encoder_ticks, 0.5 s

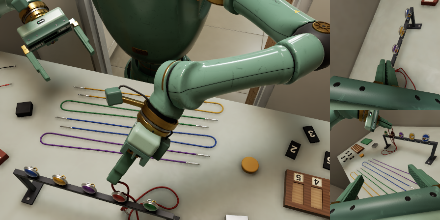R joints 69 43 -46 139 -137 71 10, 462 -26 190, 41 80 -45, 85 -51 -13, 110. L joints 114 54 -91 102 -119 60 -45, 668 212 182, 65 -34 -68, -76 -24 -60, 3. Torso joints 192. Camera 843 385 699, -54 -23 -81, -39 92 0
2834,2534,1523,3626,487,2854,2158,110,3341,2663,1015,3209,693,2726,1537,3,192

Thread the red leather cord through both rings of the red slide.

2834,2534,1523,3626,487,2853,2158,110,3307,2671,1009,3236,652,2700,1580,4,192
